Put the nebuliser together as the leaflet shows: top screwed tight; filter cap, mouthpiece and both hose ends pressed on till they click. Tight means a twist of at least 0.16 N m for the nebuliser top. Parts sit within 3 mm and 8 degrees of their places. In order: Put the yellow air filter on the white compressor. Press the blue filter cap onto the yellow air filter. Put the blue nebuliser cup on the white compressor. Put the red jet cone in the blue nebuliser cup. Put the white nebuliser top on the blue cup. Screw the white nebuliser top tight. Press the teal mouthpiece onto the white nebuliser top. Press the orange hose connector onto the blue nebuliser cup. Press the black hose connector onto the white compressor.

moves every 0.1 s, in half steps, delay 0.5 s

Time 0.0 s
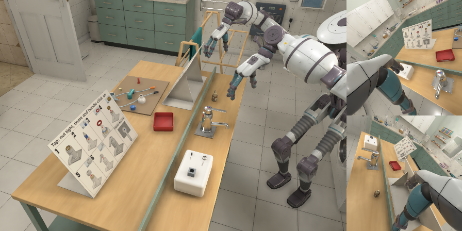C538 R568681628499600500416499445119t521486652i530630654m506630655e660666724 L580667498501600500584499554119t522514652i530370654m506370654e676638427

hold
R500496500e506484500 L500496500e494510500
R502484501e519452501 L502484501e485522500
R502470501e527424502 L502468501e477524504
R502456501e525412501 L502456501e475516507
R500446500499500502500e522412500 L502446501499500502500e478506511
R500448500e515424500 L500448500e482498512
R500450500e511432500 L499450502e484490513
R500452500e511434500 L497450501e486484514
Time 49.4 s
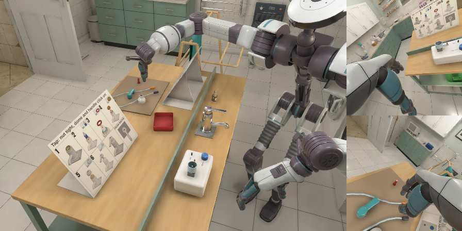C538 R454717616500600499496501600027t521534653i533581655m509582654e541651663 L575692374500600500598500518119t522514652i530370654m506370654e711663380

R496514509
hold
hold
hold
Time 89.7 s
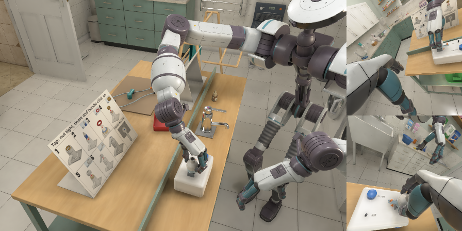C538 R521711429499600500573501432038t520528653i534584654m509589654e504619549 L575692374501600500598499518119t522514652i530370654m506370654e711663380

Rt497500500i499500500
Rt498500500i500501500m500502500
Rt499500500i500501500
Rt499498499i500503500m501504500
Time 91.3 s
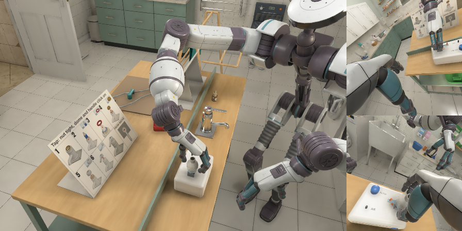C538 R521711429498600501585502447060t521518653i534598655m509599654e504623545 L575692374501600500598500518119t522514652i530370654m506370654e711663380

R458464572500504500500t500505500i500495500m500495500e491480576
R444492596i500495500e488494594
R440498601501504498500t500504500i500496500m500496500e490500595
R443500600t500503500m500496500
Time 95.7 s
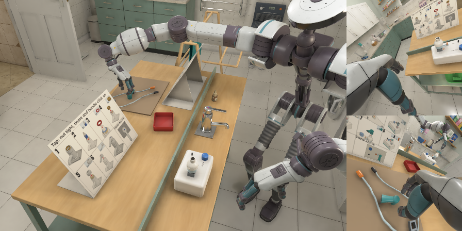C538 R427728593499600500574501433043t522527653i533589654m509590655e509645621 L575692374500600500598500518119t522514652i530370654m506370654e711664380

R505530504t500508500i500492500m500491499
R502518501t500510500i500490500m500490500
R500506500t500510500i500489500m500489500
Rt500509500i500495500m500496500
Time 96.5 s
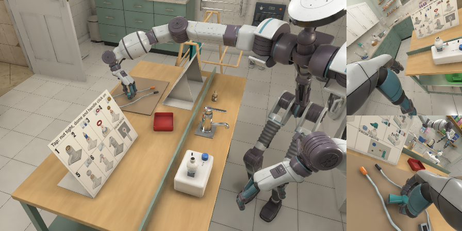C538 R431738596499600500574500433025t522535653i533580655m509580654e511646623 L575692374501600500598499518119t522514652i530370654m506370654e711663380

hold
R500498500t503531488i498483495m499484493
R501488498
R500474496
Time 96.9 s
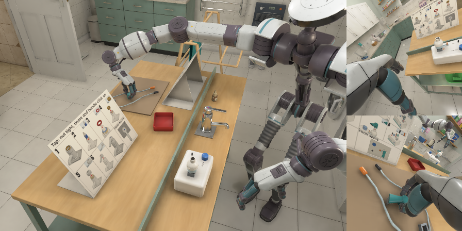C538 R431738596499600500574500433020t522537653i534578654m509577654e511646623 L575692374500600500598500518119t522514652i530370654m506370654e711663380

R507452483500498500500
R518438466500492500500
R533446438500484500500
R547462415501476498500
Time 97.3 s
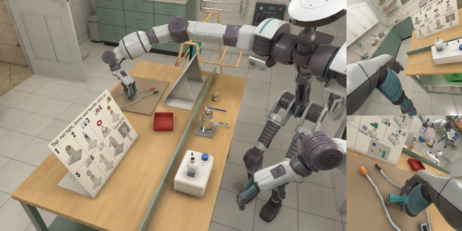C538 R431738596499600500574500433017t522539652i534577654m508576654e511646623 L575692374501600500598500518119t522514652i530370654m506370654e711663380

R553474399501474498500e500480500
R553476399501474498500e497480492
R553476399499472497500e492480482
R555474401499472497500
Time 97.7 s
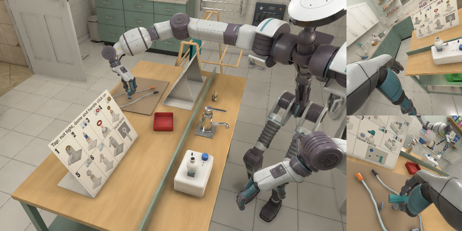C538 R433728591499600500576501435017t522539652i535576655m508576654e512643627 L575692374501600500598500518119t522514652i530370654m506370654e711663380

R555474399499472497500
R555476401501474498500
R553476399499474497500
R553476399499474497500e482480454
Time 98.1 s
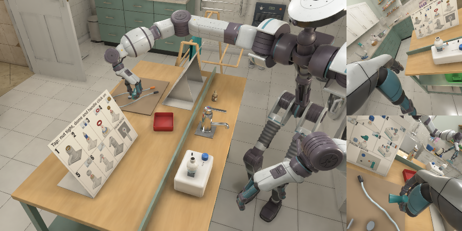C538 R444722571499600501587501450017t522539652i535577655m508576654e513639628 L575692374501600500598499518119t522514652i530370654m506370654e711663380

R553476400499474497500t503529489m500485493e480478447
R553474400501474498500e478478437
R555474401501472498500e480480436
R555474401499472497500e479480429
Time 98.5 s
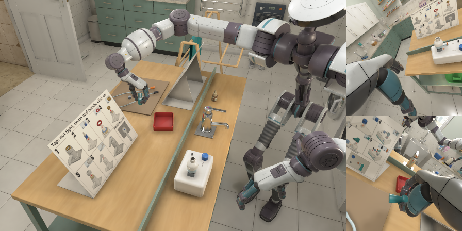C538 R455717551499600501595501468017t522539652i535577655m508576654e511636623 L575692374501600500598499518119t522514652i530370654m506370654e711663380

R553476400499474497500
R553476400501474498500
R553476400500474500500
R553476400498474499500e488478416
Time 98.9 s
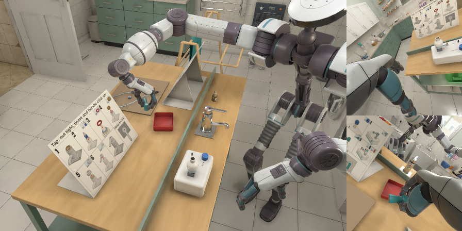C538 R466712530500600501599500487017t522539652i535576655m509576654e507632612 L575692374501600500598499518119t522514652i530370654m506370654e711663380

R555476401498474499500
R555474399501474498500
R555476401501474498500
R553474400500472500500e501482399
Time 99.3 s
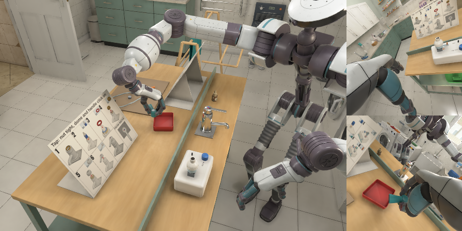C538 R477707510500600502600499506017t522539652i535576655m509576654e503628597 L575692374501600500598499518119t522514652i530370654m506370654e711663380

R553476400498472499500e507480397
R553476400500474500500
R553474400500474500500
R553476400500474500500
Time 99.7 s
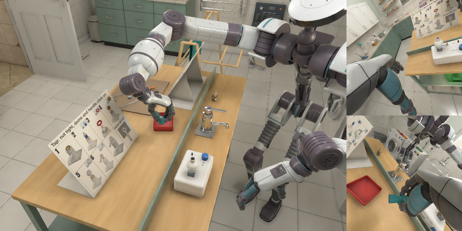C538 R488702489501600502597499525017t522539652i535576655m509576654e501624579 L575692375501600500598499518119t522514652i530370654m506370654e711662380

R555478399500474500500
R553476399500474500500t504529489i496483493e533492390
R553476399498472499500e539490391
R552478402500474500500e546490391
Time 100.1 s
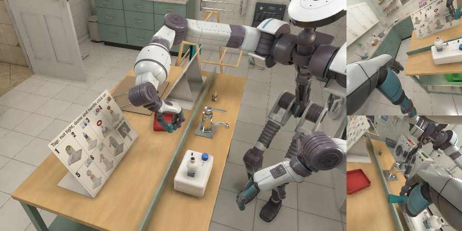C538 R499697469500600502590499543017t522539652i535576655m509576654e502621558 L575692374501600500598499518119t522514652i530370654m506370654e711663380

R551494410500478500500
R543510420500482500500
R529522445499488502500t504530489
R516524470
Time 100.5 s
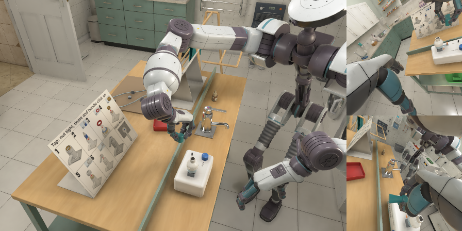C538 R510692448501600503581498559017t522539652i534576654m509576654e507620536 L575692374501600500598499518119t522514652i530370654m506370654e711663380

R504514491
R500504500
hold
hold
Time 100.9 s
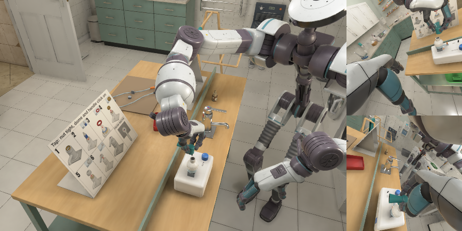C538 R520691430501600503571497571017t522539652i534576654m509576654e516620515 L575692374501600500598499518119t522514652i530370654m506370654e711663380

R506504502492502503500
R510506506486504509500
R511506511484504513500
R509504510484502513500
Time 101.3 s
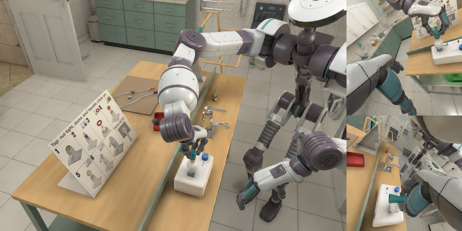C538 R521694428500600503570498571017t522539652i534577654m509576654e518622510 L575692375501600500598499518119t522514652i530370654m506370654e711663380

R504506506490500509500
R500506500
R497506497
R496504494501500498500
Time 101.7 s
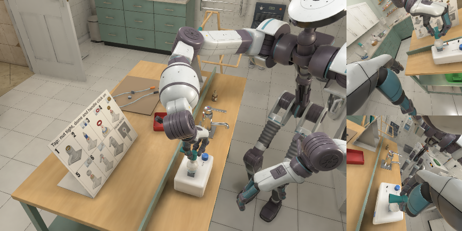C538 R522695428496600497571505570017t522539652i534577654m509576654e517621514 L575692374500600500598500518119t522514652i530370654m506370654e711663380

R495502496507500494500
R493502495512500487500
R494506493515500484500
R495508491515500484500
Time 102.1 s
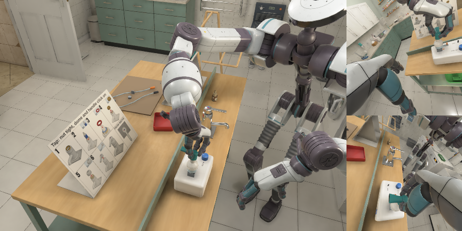C538 R522696429490599491571514569017t522539652i534577654m509576654e514618519 L575692375500600500598500518119t522514652i530370654m506370654e711663380

R498512495510500491500
R498516499
R499518502
R499518502e501500496
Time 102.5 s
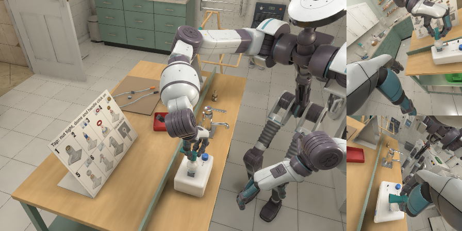C538 R522696428496600496571506570017t522539652i534577654m509576654e515621516 L575692375501600500598500518119t522514652i530370654m506370654e711663380

R500522500
R498524499
R498530499
R498526499t504531488i497484494
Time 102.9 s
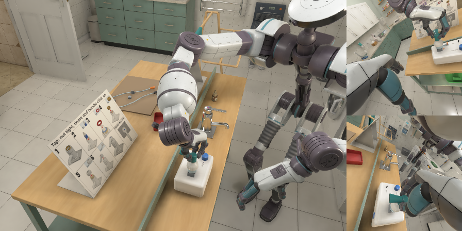C538 R521698428502600502572497570017t522539652i534576654m509576654e518625511 L575692374501600500598500518119t522514652i530370654m506370654e711663380

hold
hold
R498526499
hold
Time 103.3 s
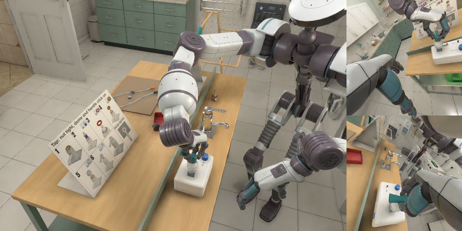C538 R522700428501600502572498570017t522539652i534576654m509576654e518625511 L575692375500600500598500518119t522514652i530370654m506370654e711663380

R498524499
R497514501
R497504501t502523492i498488496m499488495
R498502499t501508498i499496499m500496499
R498502499502498501500t500499500i500501500m501500500
Rm500501500
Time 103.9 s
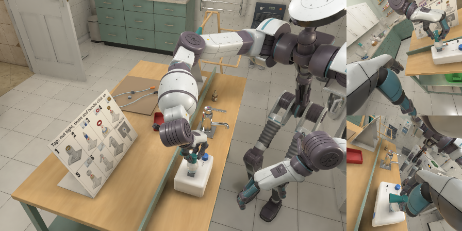C538 R522700428501600502572498570017t522539652i534577654m509576654e518625511 L575692375500600500598500518119t522514652i530370654m506370654e711663380

hold
Rt500500499i500501500m500501500
Rt500498500i500503500m500503500
Rt500493500i500507500m501509500
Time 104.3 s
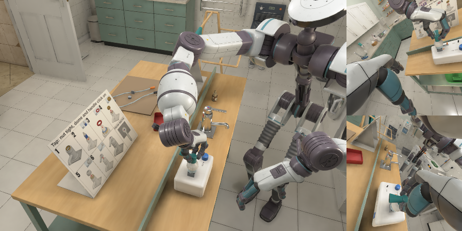C538 R521699428501600502571498570019t522538652i534577654m508577654e518625511 L575692374501600500598499518119t522514652i530370654m506370654e711663380

Rt500491501i499508500m501510500
Rt500494501i500505500m500506500
Rt500498501m500501500
Rt500495501i499507502m499493497
Rt500482502i496520503m498479482
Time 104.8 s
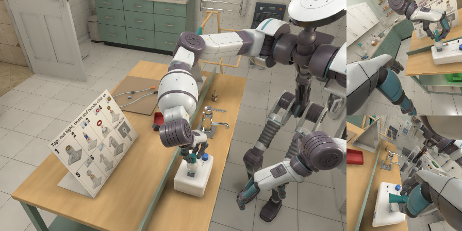C538 R521700428501600503571497570023t522536652i534580654m509579654e518625510 L575692374500600500598500518119t522514652i530370654m506370654e711663380

Rt500467501i491534501m499468458
Rt500465498i492533497m500477453
Rt500475496i493522495m501490461
Ri495509497m501497482
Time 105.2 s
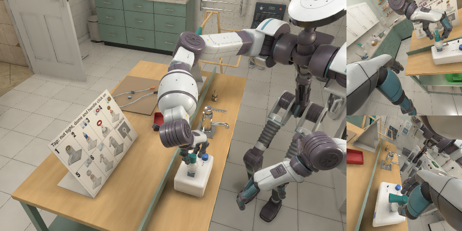C538 R521700428501600503571497570038t522529653i534587654m509587654e518625510 L575692374500600500598500518119t522514652i530370654m506370654e711663380

Rm501498492
Rm500500496
Rm500501497
R500496500
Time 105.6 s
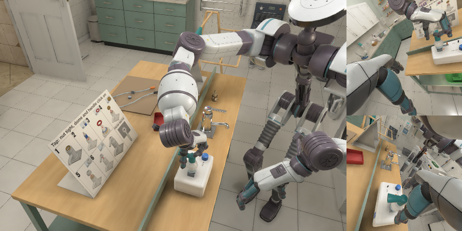C538 R521700428501600503571497570069t521498655i526621656m507556614e518625510 L575692374500600500598500518119t522514652i530370654m506370654e711663380

R499482497
R494470509500504500500
R488462530500510500500
R480472561501518498500t500509502i500491502
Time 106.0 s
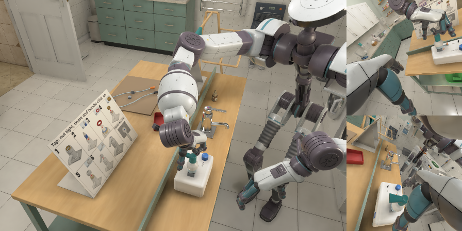C538 R521700428501600503571498570085t521487652i522629653m509553595e518625510 L575692374500600500598500518119t522514652i530370654m506370654e711663380

R471494588501524498500t500513502i500487502
R465516604503530497500t500515501i500486501e451496616
R463522610503532497500t500512500i500489500e454500620
R464522611503532497500t500510500i500490500e460504622
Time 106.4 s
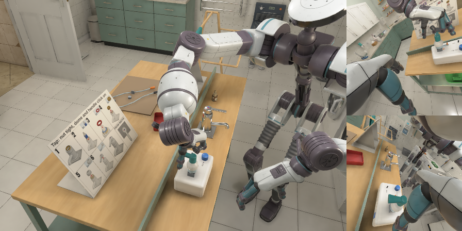C538 R521697428501600502571498570085t521486652i521629653m508554593e518623511 L575692374500600500598500518119t522514652i530370654m506370654e711663380

R467524610502530494500t500510500i500490498e466510622
R465520609502530494500t500509496i500489492
R465520609501530496500t501511489i501489487
R464524611503532497500t502510484i503491483
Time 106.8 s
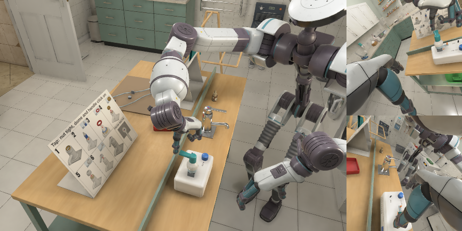C538 R516695444501600503582497558066t521499654i522616655m508554593e509621529 L575692375500600500598500518119t522514652i530370654m506370654e712663380

R465522609503532497500t502507486i503491488
R463522608503532497500t501506490i502491494e500512618
R466522607503530497500t500507495i501490499e506512614
R466522607503530497500t500510497i500495500e511516612
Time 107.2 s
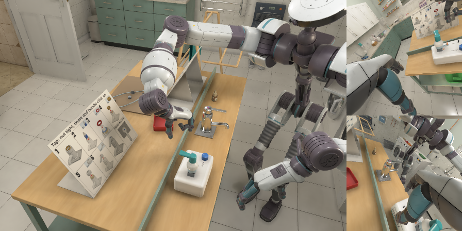C538 R509699466504600503592495539046t522512653i522602652m508554593e502621554 L575692374500600500598500518119t522514652i530370654m506370654e712662380

R466522607503530497500t500509499i500495500e517522614
R465522609503530497500i501496500e522520612
R465522609501530496500t500501500e526522607
R466522607501530496500t501500500i500498500
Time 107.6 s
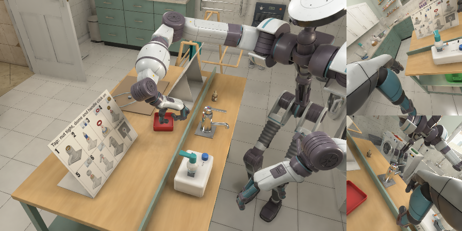C538 R501704489507600504598493517029t524523636i525589635m508554593e501625580 L575692374500600500598500518119t522514652i530370654m506370654e712663380

R466522607503532499500t501502500
R466522607503532499500t500502500
R465522609503530499500t500502499i501497499m500500499
R465522609503530497500t499500500i500499500m500500499
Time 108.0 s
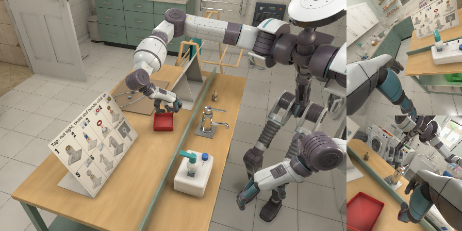C538 R495708511509600504599491495014t524533633i526582635m508554593e504629603 L575692374500600500598500518119t522514652i530370654m506370654e711663380

R464522606503530497500t500501500
R464522606503530497500i500502500m500500501
R465524609504530500500i500501500
R465524609504530500500t500501500
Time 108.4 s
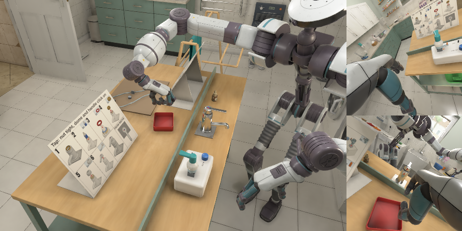C538 R488713533512599502596489473012t524535633i526580635m508554593e511635624 L575692374500600500598500518119t522514652i530370654m506370654e711663380

R465522609503530499500
R466522607503530499500
R466522607503530499500
R466522607503530499500
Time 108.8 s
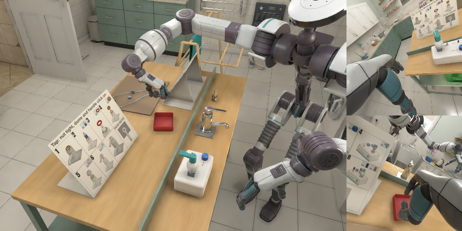C538 R480717555514599501587488453011t524536633i526579635m508554592e521641641 L575692374500600500598500518119t522514652i530370654m506370654e711663380

R465522609503532497500e533514530
R465524609505532498500e531520525
R463524608504530500500e523516522
R466528603503526499500
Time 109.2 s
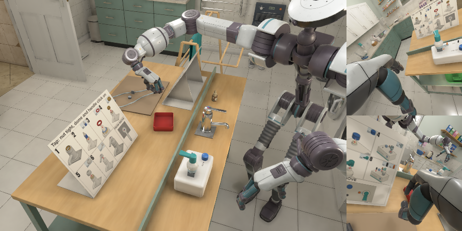C538 R473722578515599499575488435010t524536633i526580635m508554593e530645652 L575692374500600500598500518119t522514652i530370654m506370654e711663380

R472538592503522499500
R477540568502516501500
R485536543
R491524522
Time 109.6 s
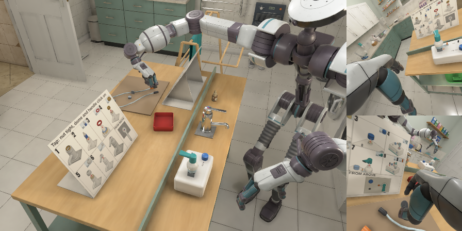C538 R467727600517598497558488420010t524537633i526580635m508554593e537648659 L575692374500600500598500518119t522514652i530370654m506370654e711663380

R497510507502500501500
hold
hold
hold
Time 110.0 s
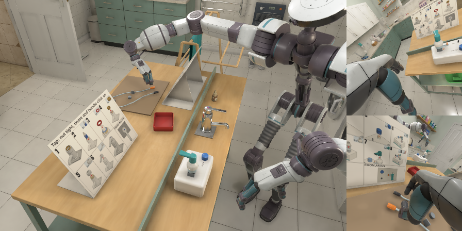C538 R461734619518598495544487411010t524537633i526580635m508554593e538649660 L575692375500600500598500518119t522514652i530370654m506370654e711663380

R506508500
R514516503e512498509
R521528506e511494511
R521534506501500503500e510494508
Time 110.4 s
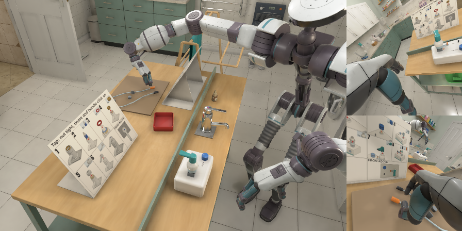C538 R460737622517598495543488411010t524537633i526580635m508554593e536648659 L575692374501600500598500518119t522514652i530370654m506370654e711663380

R516536504
R509526499t500501500i500499500
R506518500t500504500i500495500
hold
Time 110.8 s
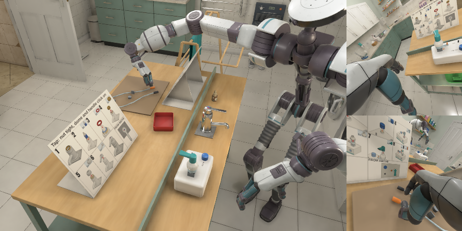C538 R461738622517598496543488411010t524537633i526580635m508554593e537648660 L575692374501600500598499518119t522514652i530370654m506370654e711663380

R500502500t500504500i501495500
Ri501495500
Rt500502500i501495500
Rt500503500i500495500
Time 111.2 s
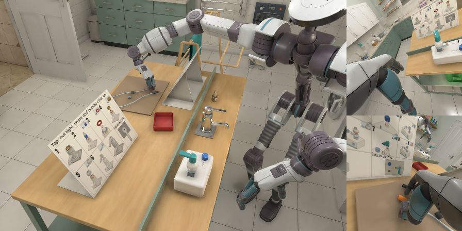C538 R464745623516599496543489411010t524537633i526579635m508554593e538648660 L575692374500600500598500518119t522514652i530370654m506370654e712662380

Rt500502499i500497499m500500499
Rt501510495i502491495m500500496
Rt502517491i503485490
Rt503518490i504483489m500500496
